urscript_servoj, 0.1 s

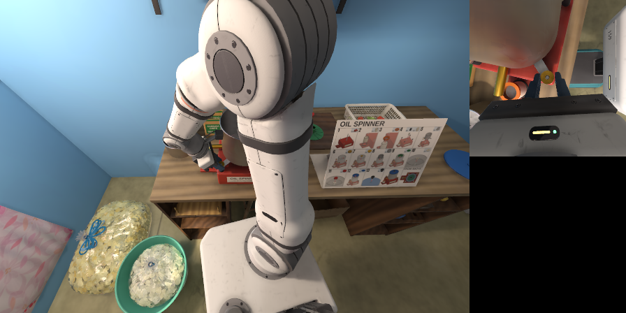R joints -34 11 132 -30 55 -38, 372 99 147, 4 -47 -88, -100 -7 -1, 29. Torso joints 505. Base. Camera -4 133 688, 59 -15 -80, -24 -97 0
servoj([-0.5920, 0.1964, 2.3120, -0.5294, 0.9570, -0.6656])
rq_move(188)
set_torso([0.505])
set_base([0.000, 0.000, 0.0000])

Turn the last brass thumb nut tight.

servoj([-0.5442, 0.1926, 2.3231, -0.5499, 0.9458, -0.6916])
rq_move(191)
